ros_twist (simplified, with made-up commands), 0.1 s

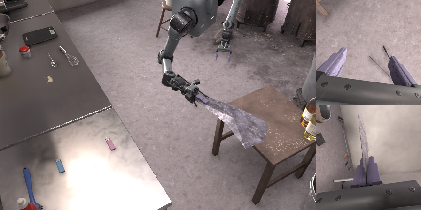R 373 -485 844, 99 -15 -3, 3 0 100, 6. L 83 338 513, 15 -40 -90, -94 -34 0, 94. Base. Camera 882 -1543 1990, -44 55 -71, 80 60 -3

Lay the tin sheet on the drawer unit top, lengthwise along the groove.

right_twist: {linear: {x: -0.057, y: -0.223, z: 0.196}, angular: {x: -0.04, y: 0.04, z: -1.01}}
right_gripper: {position: 0.000}
left_twist: {linear: {x: 0.000, y: 0.000, z: 0.000}, angular: {x: 0.00, y: 0.00, z: 0.00}}
left_gripper: {position: 0.094}
cmd_vel: {linear: {x: 0.000, y: 0.000}, angular: {z: 0.00}}
